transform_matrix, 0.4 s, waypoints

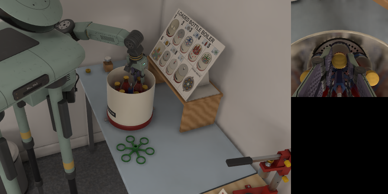R 615 -121 939, 24 0 -97, -1 -100 0, 26. Base. Camera -390 -830 1810, 65 43 -63, 59 -81 6
matrix: 0.970 -0.011 0.242 0.615 -0.011 -1.000 0.001 -0.121 0.242 -0.003 -0.970 0.939; gripper: 0.026
base: 0.000 0.000 0.000

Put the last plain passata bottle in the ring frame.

matrix: 0.971 -0.010 0.241 0.615 -0.010 -1.000 0.001 -0.121 0.241 -0.004 -0.971 0.935; gripper: 0.017
